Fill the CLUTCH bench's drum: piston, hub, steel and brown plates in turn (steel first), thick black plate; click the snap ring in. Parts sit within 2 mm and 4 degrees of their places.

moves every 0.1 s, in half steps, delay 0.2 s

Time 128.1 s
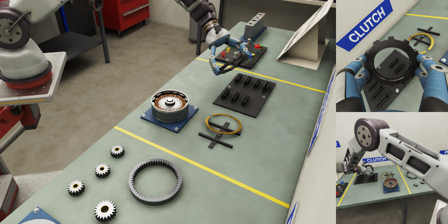C538 R557623481541561432409535478107t519438648i518561647m482562647r482437647e460529497

R390514442550538508500
R390524438552538509500
R391530436551538511500
R390534438551538511500
R392534439550536508500
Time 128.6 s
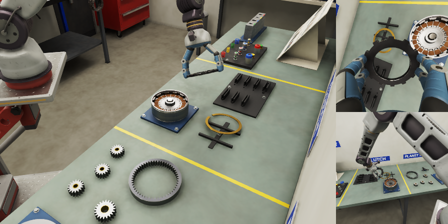C538 R528625468517588456407529523107t519438648i518561647m482562647r482437647e449507481

R405538444545534508500
R425542454541530508500
R454544471530522507500
R477540483519514503500
R494528495
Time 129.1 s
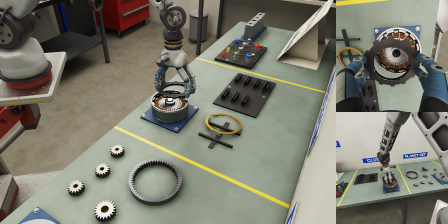C538 R503635455502600492418506557107t519438648i518561647m482562647r482437647e443499463

R496516498
R500506500
hold
hold
hold
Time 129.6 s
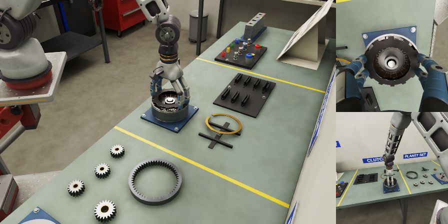C538 R500642454500600500421500562107t519438648i518561647m482562647r482437647e445502458

R500500500t500515502i500476502m500476502r500525502
Rt500505501i500492502m500492502r500508502
Rt500499500i500501500m500501500r500499500
hold
Rt500499500i500501500
Rm500501500r500499500
Rt500498500i500502500m500502500
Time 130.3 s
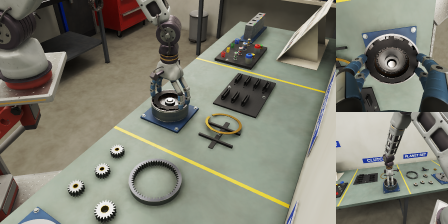C538 R500642454500600500421500562110t519437647i518563647m482563647r482436647e446502458

hold
Ri500502500r500499500
R500502500t499499500m500501500
hold
Rt499500500
Rt500500499i500500499
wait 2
Rt500503500i500498500m500498500r500503500
Rt500507500i500494500m500494500r500507500
Rt500510500i500491500m500491500r500510500
Rt500510500i500489500m500489500r500511500
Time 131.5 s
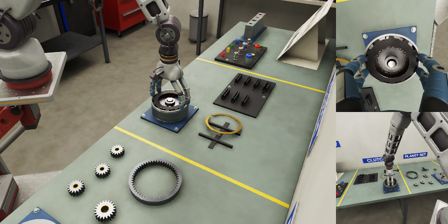C538 R500642454500600500421500562113t519436647i518565646m482565647r482436647e446502458

Ri500494500m500502500r500499500
Rt500502500m500499500r500501500
Rt500502501i500487501m500487501r500513501
Rt500510501i500476500m500473500r500526500
Rt500517501i500467498m500466499r500534498
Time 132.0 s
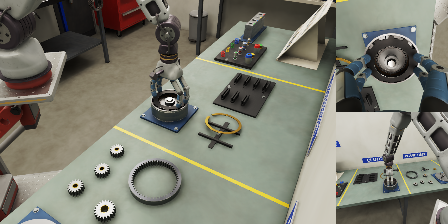C538 R500642454500600500421500562094t519446647i518556646m482560647r482442647e445502458

Rt500517500m500470498
R502504501500498500500
R502504501500492500500
R500504500500486500500
R500504500500482500500
R500506500500484500500
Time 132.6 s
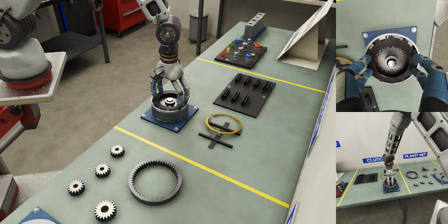C538 R500642454500600500419500559092t519446647i518554646m482554647r482444647e445502458

R500508500500488500500
R501506498
R501504498
hold
hold
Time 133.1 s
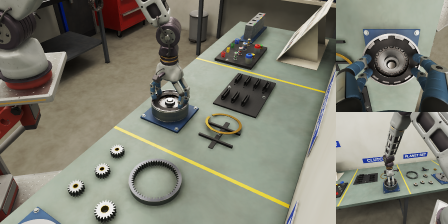C538 R500644454500600500414500551092t519446647i518554647m482554647r482444647e446503458

Rt500515500i500471498m500473499r500531498
Rt500508500i500483500m500484500r500519500
R502498501t500500499i500497500m500497500r500505500
R502492501t500498499i500502500m500502500r500500499
R500482500t500497499
R498472499t500497500r500497500
R498474499t500499500
hold
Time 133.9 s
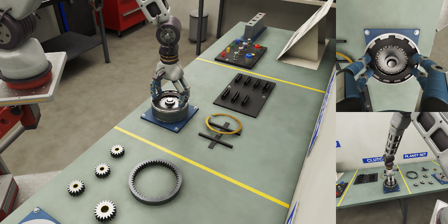C538 R500642454500600500414500551093t519445646i518554647m482554647r482446646e445502458

R500496500
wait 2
Rt500499500i500501500m500501500r500499500
Rt500495501i500506501m500506500r500495501
Rt500488501i500512501m500512501r500488501
Rt500485500i500515500m500516500r500485500
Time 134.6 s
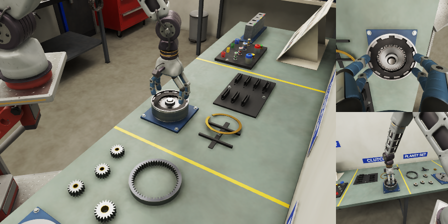C538 R500639454500600500414500551097t519443646i518556647m482556647r482443647e443500459

Rt500488499i500512499m500513499r500488499
hold
hold
hold
hold
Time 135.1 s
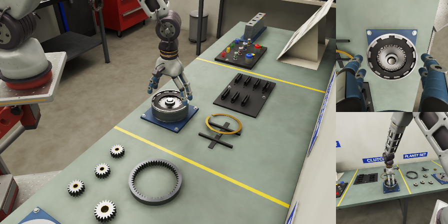C538 R500639454500600500414500551126t519427646i518573646m482574647r482427647e443500459

R505496496500502500500t500507500i500496500m500496500r500504500
R515490488500506500500t500510500i500492500m500493500r500507500
R534484475498518499500t500512500i500490500m500490500r500510500
R551484463496532500500t500510500i500489500m500490500r500510500
R565488453496544500500t500507500i500489500m500489500r500511500
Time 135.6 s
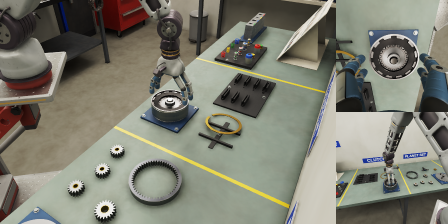C538 R502637452500600500416500554117t519434646i518568647m482568647r482432647e443500458

R573494448496552500500t500505500i500489500m500489500r500511500
R576496445496556498500t500504500i500489500m500489500r500511500
R574498449495556497500t500505500i500489500m500489500r500511500
R566504451494556499500t500506500i500489497m500488498r500512497
R557512460494556499500t500507500i500488492m500488493r500512492
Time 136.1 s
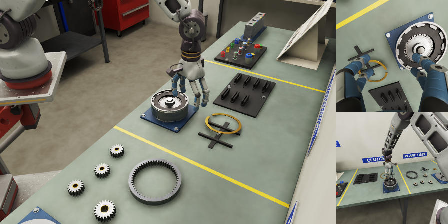C538 R519635440500600497445503583090t519445647i518551647m482552647r482448647e449507453

R547522466494556499500t500508500i500488488m500488489r500511488
R540528471495556497500t500508497i500489487m500490486r500510487
R535532476495556497500t500509493i500490491m500490490r500510491
R535532476495556497500t500509490i500490495m500490494r500510495
R535534476494554499500t500509487i500490498m500490498r500510498
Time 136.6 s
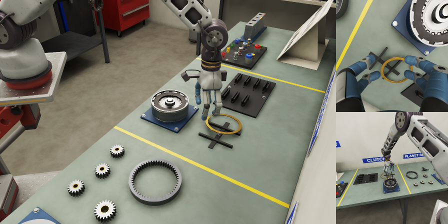C538 R532639430498600492491507599059t519457645i518532633m482533634r482467634e458519449

R534536475496550500500t500509490i500495499m500495499r500506499
R532538478496538500500t500509494i500496500m500495500r500505500
R529538479498526499500t500508498
R524532485498514499500t500507500
R515524490t500505500
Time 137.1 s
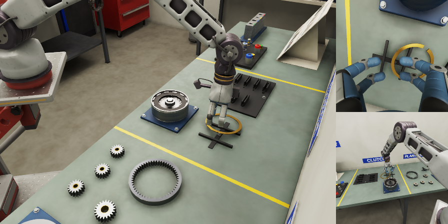C538 R540648424494599490531512594035t519471631i518522630m482523630r482478630e465533446

R507512495i500498499m500498499r500502499
Rt500504499i500495498m500495498r500505498
Rt500502500i500499500m500500501r500500501
Ri500501501m500501501r500499501
hold
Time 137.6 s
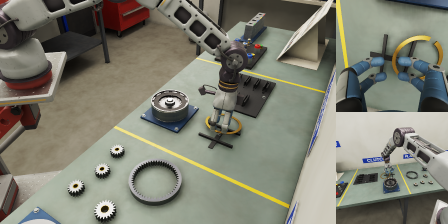C538 R543652422494599490535512593024t519479630i518519629m482519629r482481630e468540445

R499504502
R501508503r500499500
R503516504
R503522504501500503500
R502526505
R503526504
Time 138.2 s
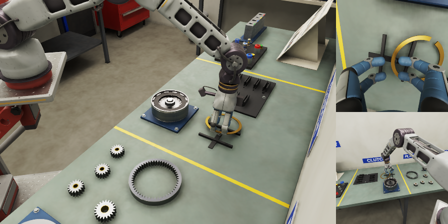C538 R543655422494599490535512593025t519479631i518521631m482521631r482479631e469541445

R501520503
R502514501
R500506500
hold
hold
